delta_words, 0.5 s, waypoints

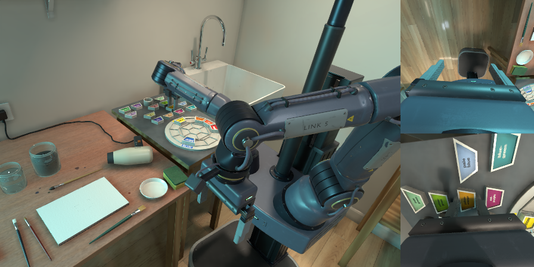R -87 702 1314, 0 100 0, 72 0 -69, 38. L 87 442 362, 0 100 0, -60 0 80, 110. Base. Camera 720, 6 55 83, 99 -10 0

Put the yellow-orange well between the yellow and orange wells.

R right 10 up 36 near 13 cw 3 close 5 L right 0 tipaway 0
